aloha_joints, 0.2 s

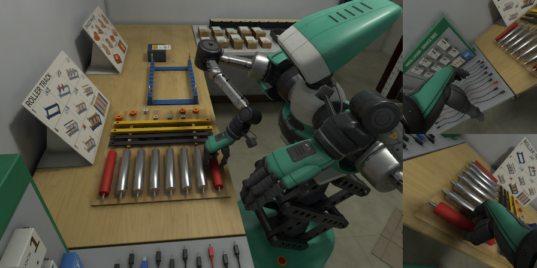R joints 117 26 -104 132 59 -92 117, 408 -6 33, -1 1 -100, 99 -17 -1, 17, tips 15 24 124, 15 70 126, 6 43 74, -10 40 66, -22 39 60. L joints 132 88 -71 118 99 -96 23, 419 344 302, 0 0 -100, -99 17 0, 96, tips 15 12 123, 21 -106 124, 4 -106 125, -13 -107 122, -28 -104 102. Torso joints 147. Base. Camera 665 630 710, -24 -75 -62, -96 27 4
[2.303, 1.533, -1.233, 2.052, 1.730, -1.679, 0.400, 1.00, 0.015, 0.012, 0.123, 0.021, -0.106, 0.124, 0.004, -0.106, 0.125, -0.013, -0.107, 0.122, -0.028, -0.104, 0.102, 2.043, 0.454, -1.812, 2.301, 1.038, -1.606, 2.049, 0.18, 0.015, 0.024, 0.124, 0.015, 0.070, 0.126, 0.006, 0.043, 0.074, -0.010, 0.040, 0.066, -0.022, 0.039, 0.060, 0.147, 0.000, 0.000, 0.000]

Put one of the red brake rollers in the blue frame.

[2.303, 1.533, -1.234, 2.052, 1.730, -1.679, 0.400, 1.00, 0.015, 0.012, 0.123, 0.021, -0.106, 0.124, 0.004, -0.106, 0.125, -0.013, -0.107, 0.122, -0.028, -0.104, 0.102, 2.043, 0.454, -1.811, 2.301, 1.038, -1.606, 2.049, 0.01, 0.015, 0.029, 0.124, 0.015, 0.069, 0.126, 0.006, 0.044, 0.073, -0.010, 0.040, 0.065, -0.021, 0.039, 0.060, 0.147, 0.000, 0.000, 0.000]
